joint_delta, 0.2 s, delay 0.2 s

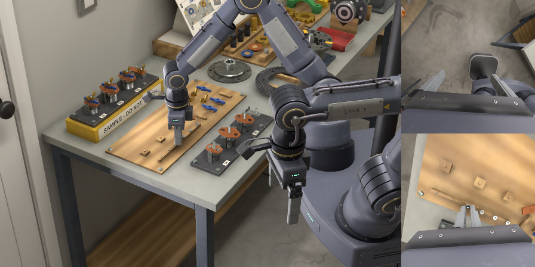R joints 8 32 -13 101 -18 43 10, 449 -344 37, 0 0 -100, -26 -96 0, 10. L joints 1 -5 5 99 -20 87 6, 342 285 309, 0 0 -100, 0 -100 0, 110. Torso joints 520. Base. Camera 718 1267 1210, -17 -80 -58, -98 21 -1

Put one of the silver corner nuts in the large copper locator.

R463392495548489566512490 B500500500
